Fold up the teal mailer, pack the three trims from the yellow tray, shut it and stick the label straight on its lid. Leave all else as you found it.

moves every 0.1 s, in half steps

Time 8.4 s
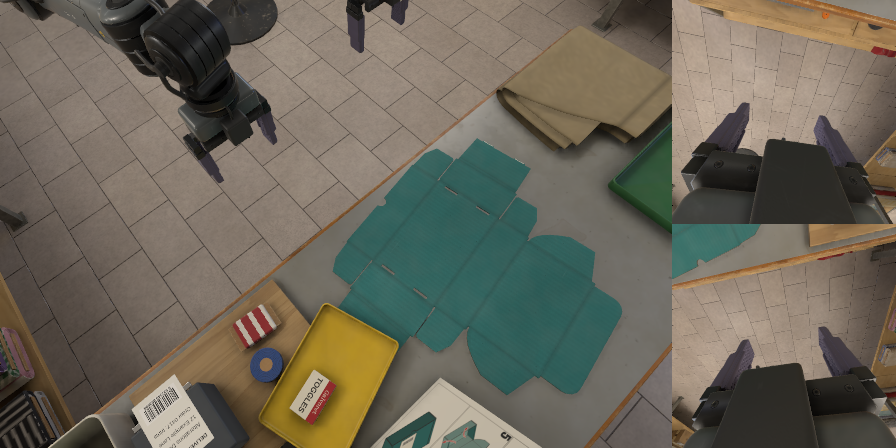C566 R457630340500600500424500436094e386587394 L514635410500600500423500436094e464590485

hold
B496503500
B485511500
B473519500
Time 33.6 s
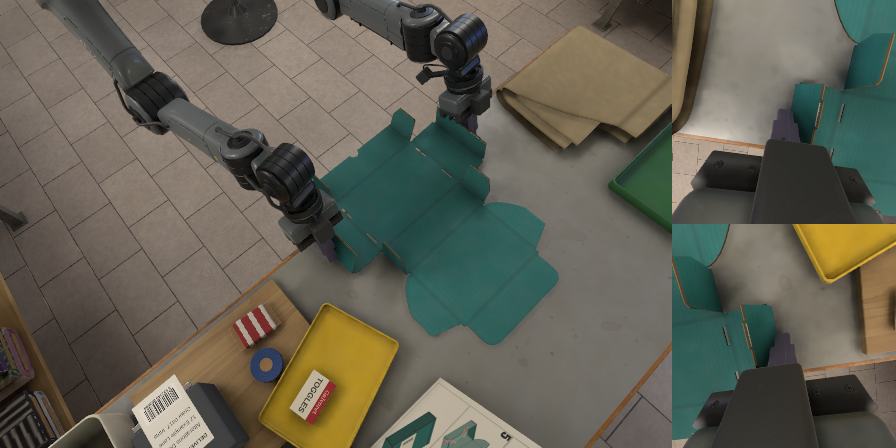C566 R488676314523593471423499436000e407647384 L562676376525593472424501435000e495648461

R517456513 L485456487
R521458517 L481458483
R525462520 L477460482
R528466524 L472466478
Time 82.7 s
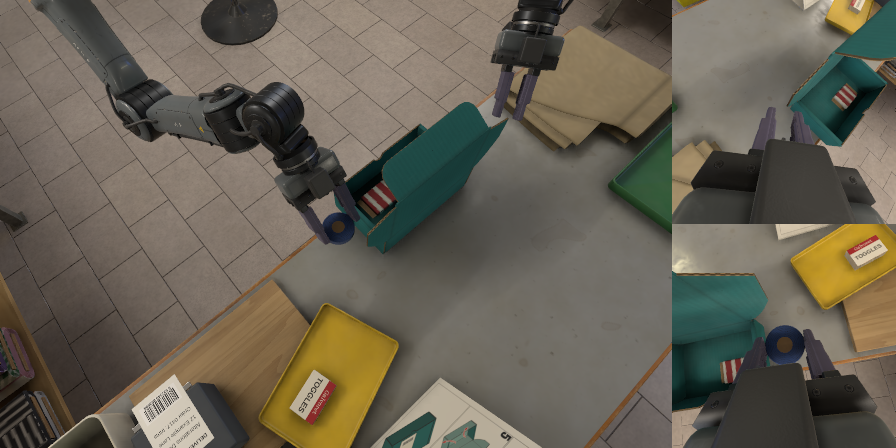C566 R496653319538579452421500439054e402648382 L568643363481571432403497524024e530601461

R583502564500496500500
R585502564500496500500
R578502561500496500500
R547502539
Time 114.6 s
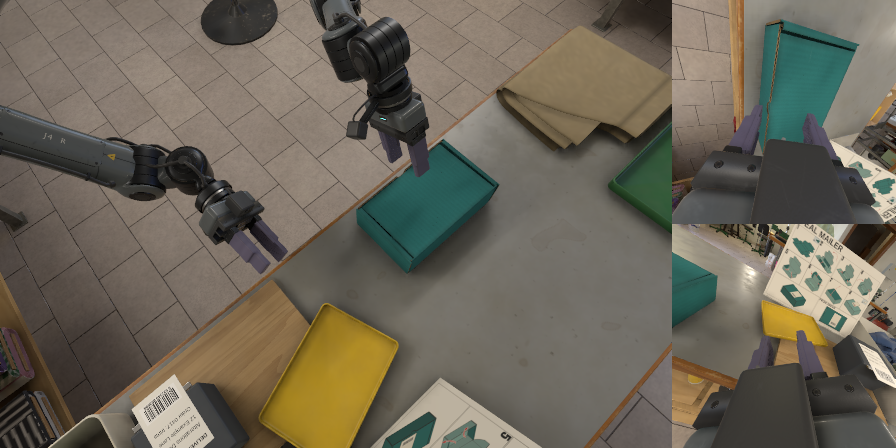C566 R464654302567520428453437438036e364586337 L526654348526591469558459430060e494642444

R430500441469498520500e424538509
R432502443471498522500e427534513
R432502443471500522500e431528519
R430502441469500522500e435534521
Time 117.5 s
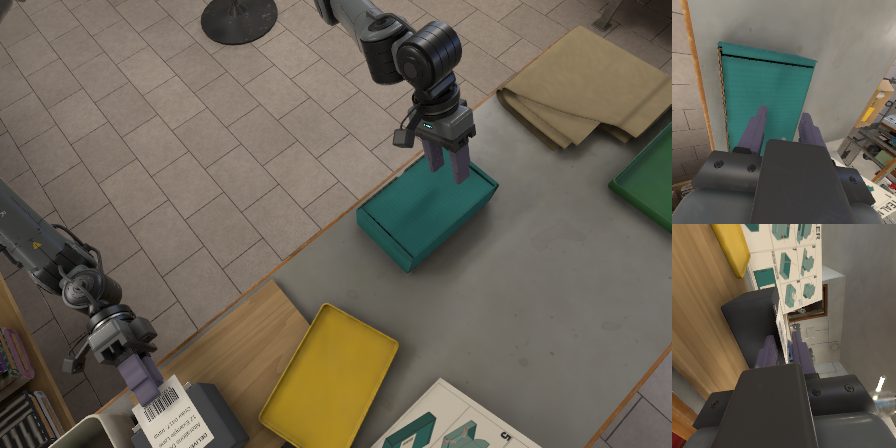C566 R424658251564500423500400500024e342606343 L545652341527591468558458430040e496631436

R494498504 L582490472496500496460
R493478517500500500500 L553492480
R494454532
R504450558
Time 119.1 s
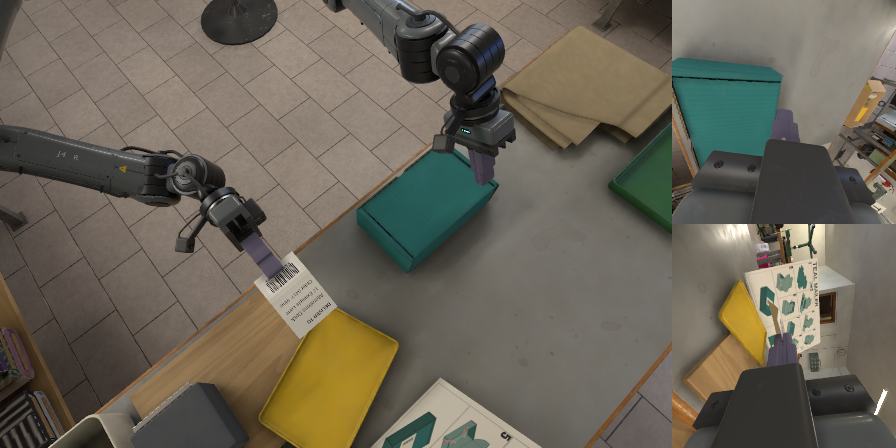C566 R472646298564508423505400494000e360604339 L557650337529590466557456431000e499622432

R587500564502500504500
R585500564
R585502566504500502500e583514508
R585500564e585508512
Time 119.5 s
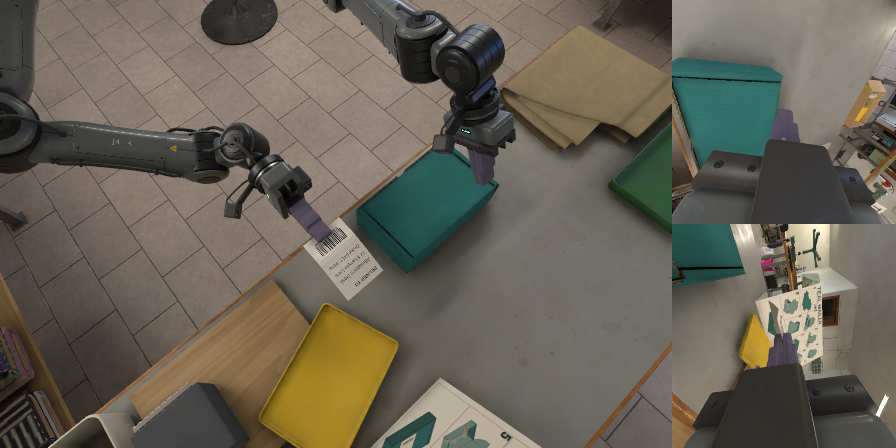C566 R491646312564511424507401491000e378608340 L557650337529590466557456431000e499622432

R585498564502500502500
R585502566502500504500
R585504566504500504500
R583510566
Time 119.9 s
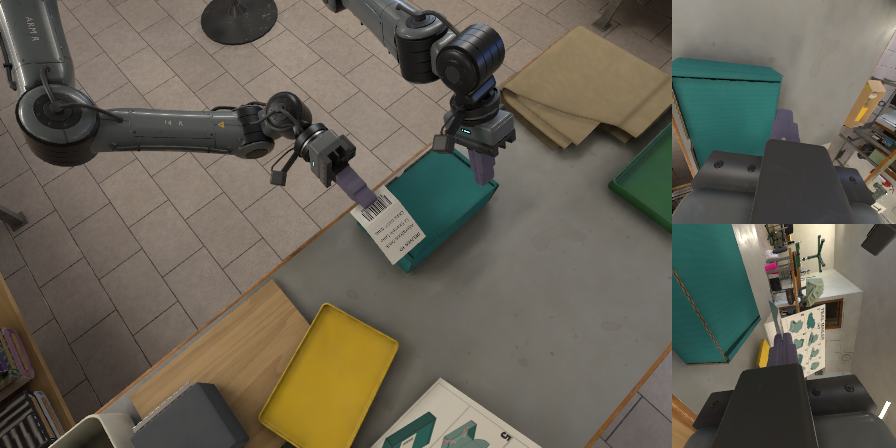C566 R510646326563514424509401489000e396612345 L557650337529590466557456431000e499622432

R583514566504500502500
R581518569504498504500
R575520563
R545514539
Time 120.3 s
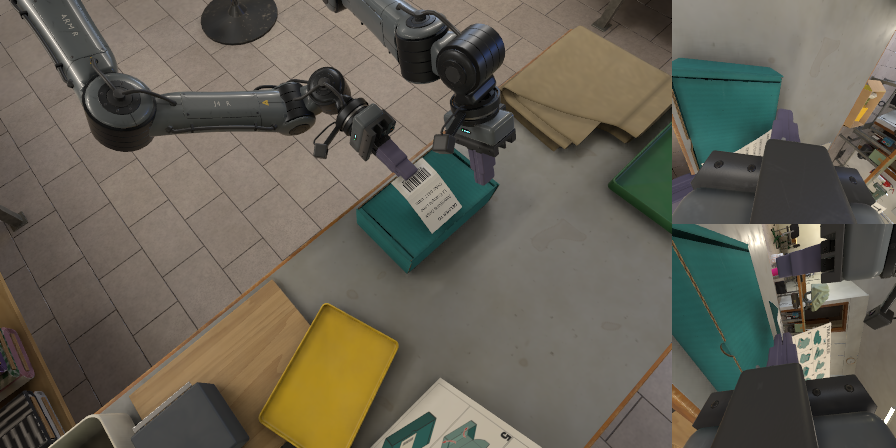C566 R528650341563517424511401487000e413618356 L557650337529590466557456431000e499622432

R515504513
R498500498
hold
hold
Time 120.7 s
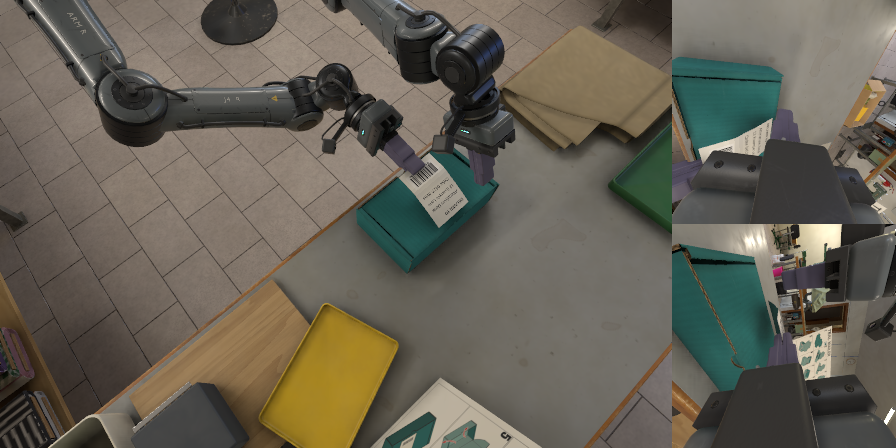C566 R529651342563517424511401487000e415619357 L557650337528590466557456431000e499622432

hold
R502500502 L502500502
hold
hold
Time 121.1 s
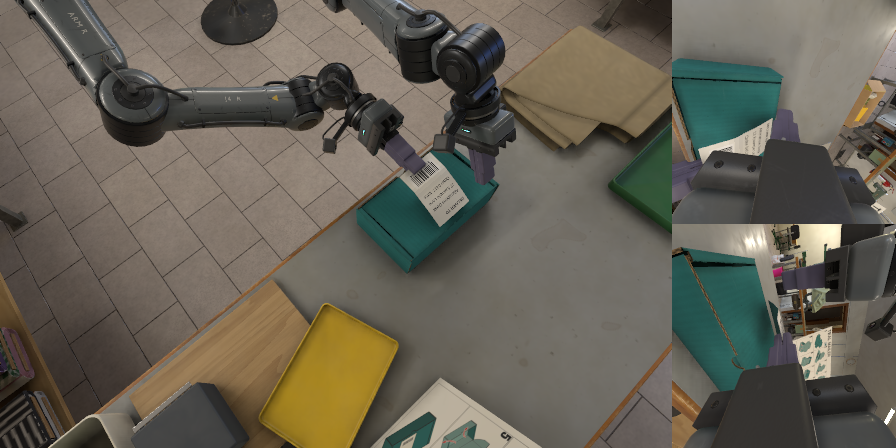C566 R530651343563517425511401487000e415619357 L557650337528590466557456431000e499622432

R498512500 L468510476
R496524500502502500500 L439522452
R492530499e506506506 L432538447
R492528499 L445552456
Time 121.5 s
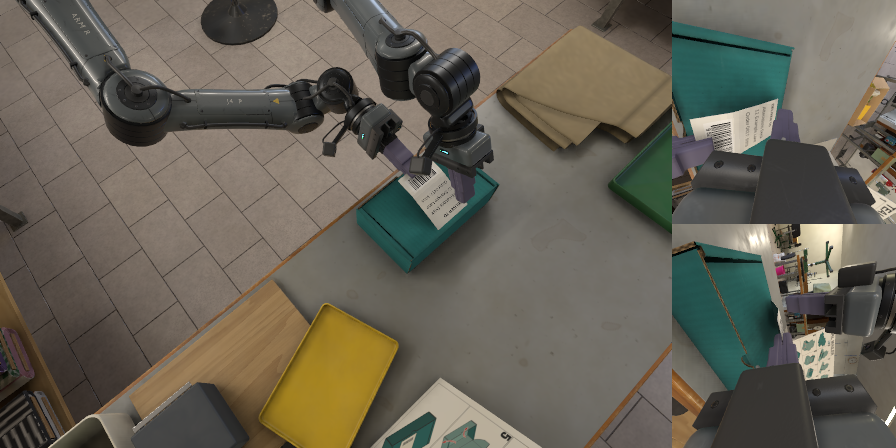C566 R529655342563517424511402486000e415620358 L547655329528590466557456431000e494619428

R498514502 L470546476
L491530493
L502514500500500502500
R500500502500500500514
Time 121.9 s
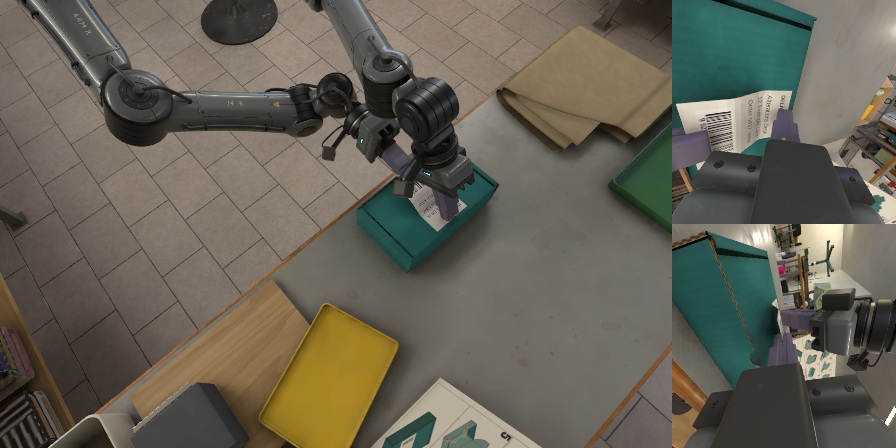C566 R528657342563518424511402486000e415620358 L543662326528590466557456431000e491617426

hold
hold
hold
hold
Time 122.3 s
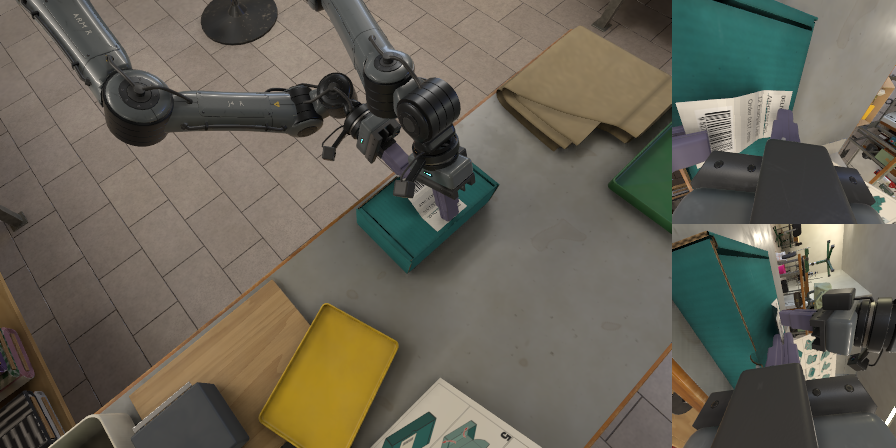C566 R528657342563518424511402486010e415620359 L543662326528590466558456431000e492617426

hold
R498498504
R485496519
R468492534
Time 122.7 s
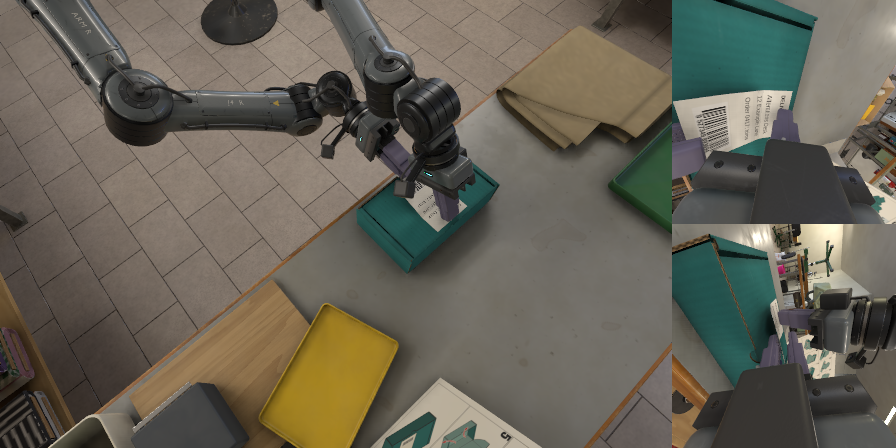C566 R527656344563517424511402486014e416619358 L543662326528590466558456431000e492617426

R444484534
R429476523 L500504504
R420476498 L498492504
R418480478 L495482510
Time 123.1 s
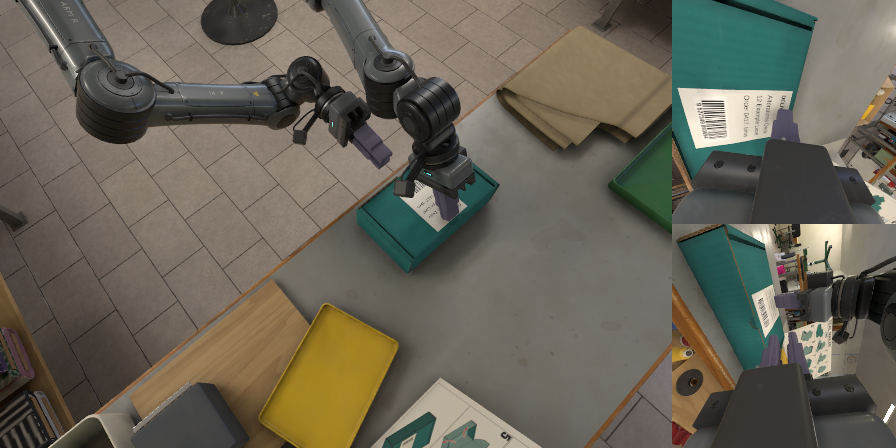C566 R513652349563517424511402486014e413608351 L543661326528590466558456431000e491617427

R418482468 L478480532e498560528
R419482464 L459494549
R417482466 L463516541
R424482467 L483526519
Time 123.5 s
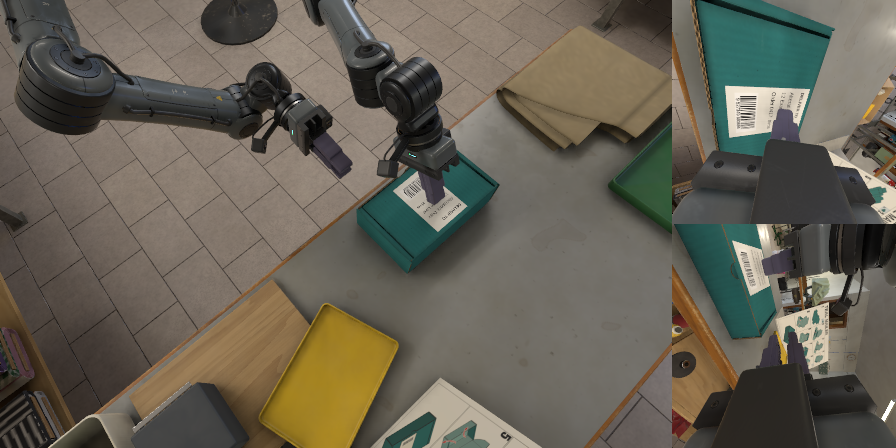C566 R495648342563518424511402486014e407592345 L537660334528590466558456431000e490631433

R454486475 L498518502
Re496476498 L502502498
R502500498 L498490504
R500500500 L493480511
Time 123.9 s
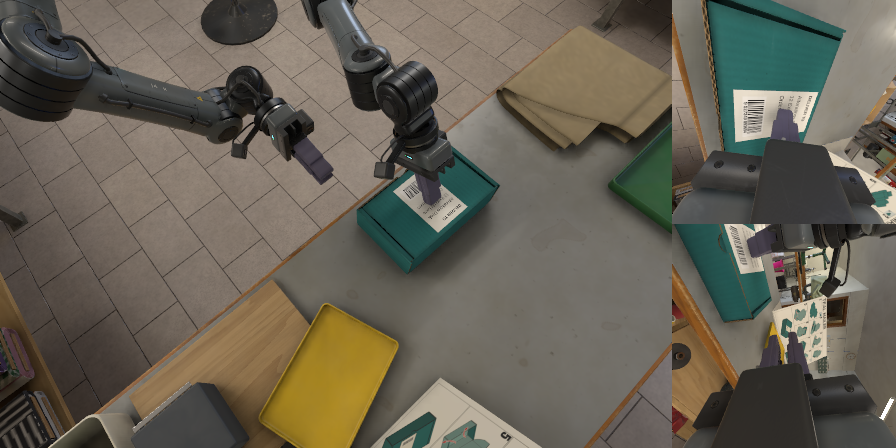C566 R489647339563517424511402486014e405585344 L536662334528590466558456431000e490632434

L478484528
L465496543
L470514534
L487524517
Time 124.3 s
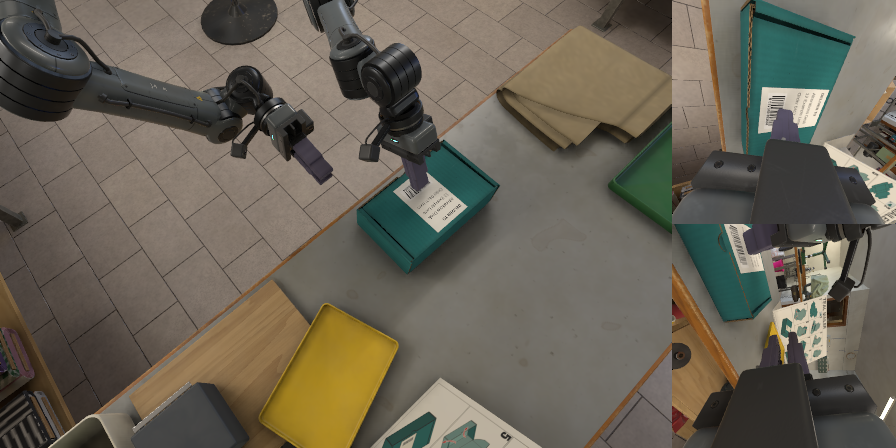C566 R489647339563517424511402486014e405585344 L531660340528590466558456431000e490639440

L498516502
hold
hold
hold
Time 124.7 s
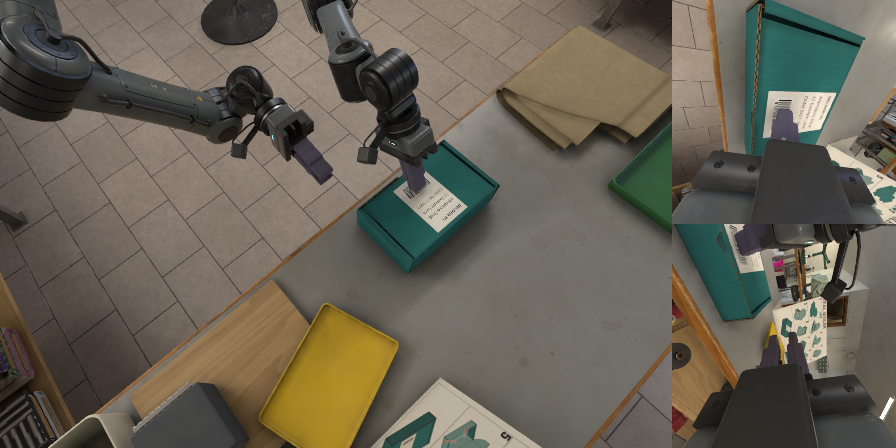C566 R489647339563517424511402486014e405585344 L530662341528590466558456431000e490640440

hold
hold
L498500498
hold
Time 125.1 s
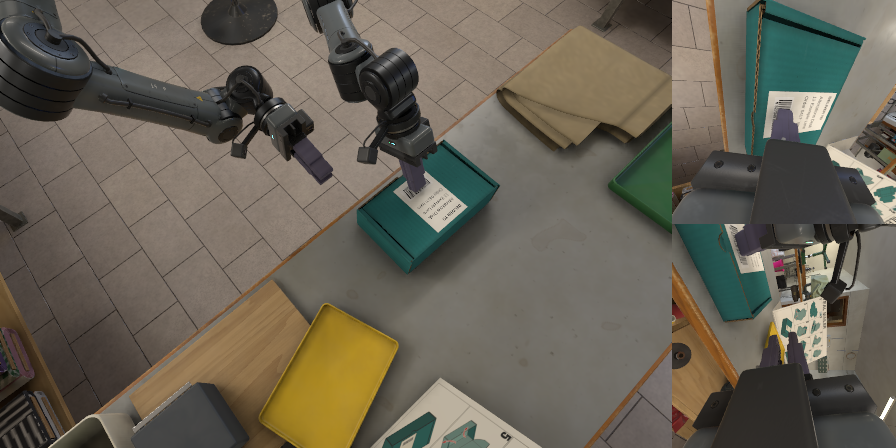C566 R489647339563517424511402486014e405585344 L530663341528590466558456431000e490640440

hold
hold
L505464514500500500540
R500500500500500500540 L510430527500500500540
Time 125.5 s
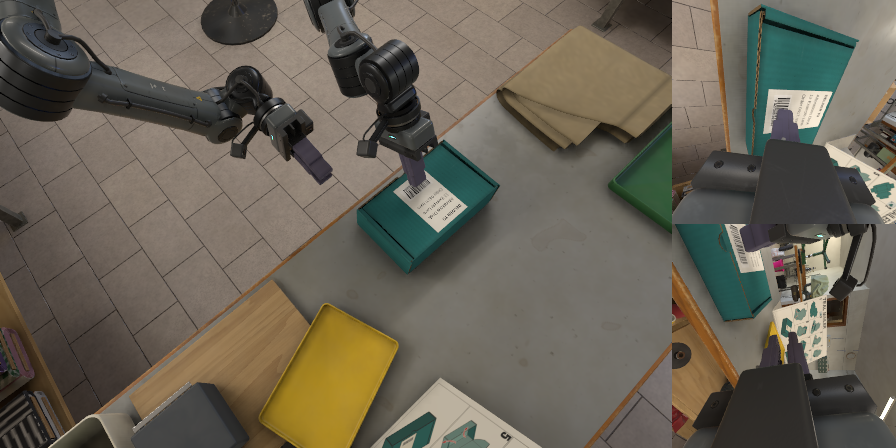C566 R489647339563517424511402486014e405585344 L530657343528590466558456431000e491640441

R496498504500500500540e496462498 L515436539500500500540
R486496507500500500540e486434497 L515462549502500500540
R476492506500500500540e480442495 L516472553500500500540
R470492508502500502540e476462496 L518468563500500500540
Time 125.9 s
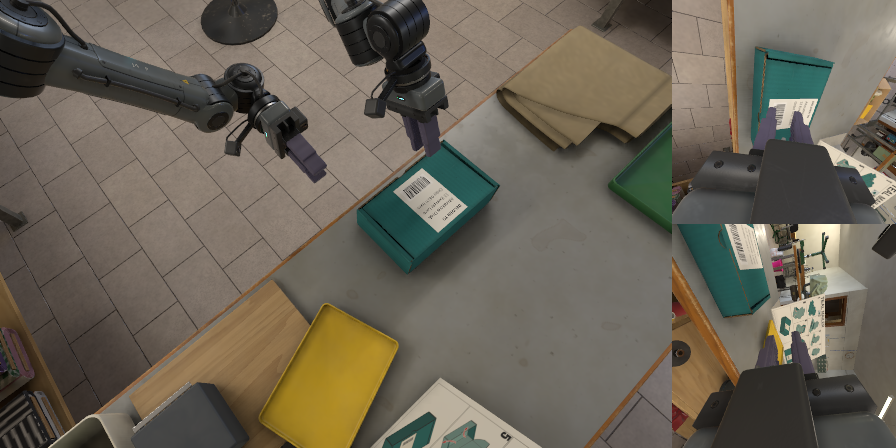C566 R486645340563517424511401487030e403575344 L534648354528590466557456431031e498642446

R471490510502500502540e478470500 L523458577500500500540
R480492507500500500533e486478497 L528454582502500500532
L528456582
L518468555
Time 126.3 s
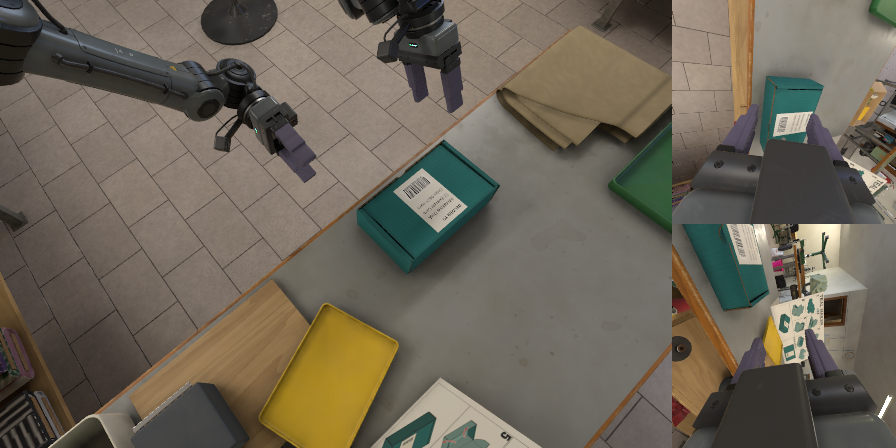C566 R482644341563517424511401487066e401569344 L539638371528590466557456431070e506644455

L507488520
hold
hold
L500500500
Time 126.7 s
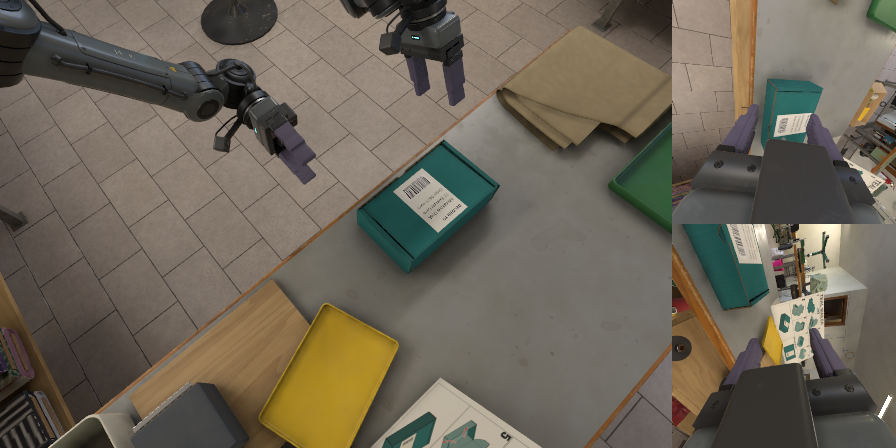C566 R482644341563517424511402487070e400570344 L540637372528590467557456431070e507644456

hold
hold
hold
hold
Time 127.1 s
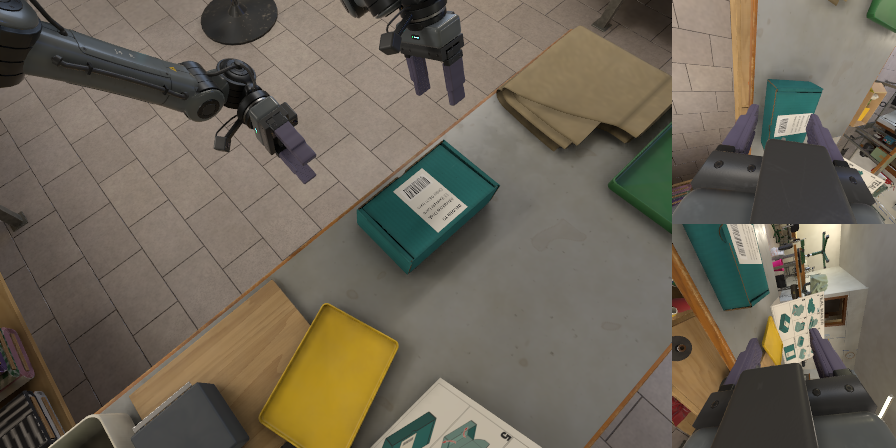C566 R482644341563517424511402487070e400570344 L540638372528590467557456431070e507644457

hold
hold
hold
hold
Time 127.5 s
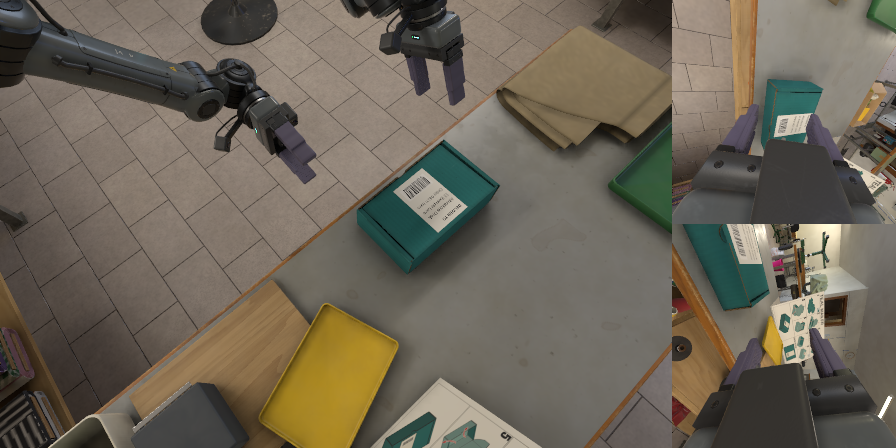C566 R482644341563517424511402487070e400570344 L540638372528590467557456431070e507644457

hold
hold
hold
hold
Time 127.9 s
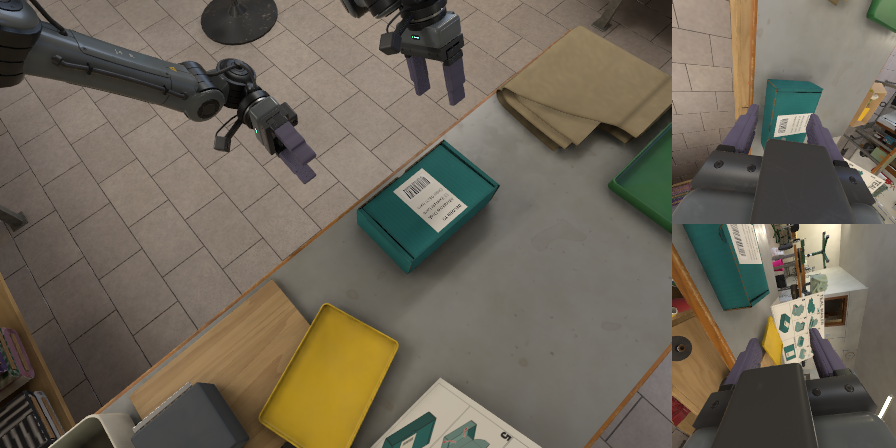C566 R482644341563517424511402487070e400570344 L540638372528590467557456431070e507644457

done
